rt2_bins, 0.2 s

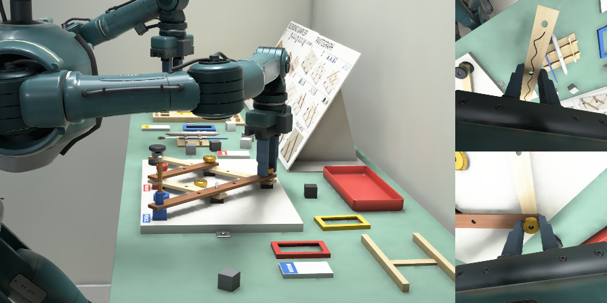R 488 33 40, 0 0 -100, 59 81 0, 26. L 310 412 140, 0 0 -100, 64 77 0, 25. Base. Camera 260 -1401 442, 10 96 -25, 100 -10 2

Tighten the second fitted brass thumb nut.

0 128 128 128 128 128 41 255 128 128 128 128 128 128 211 128 128 128
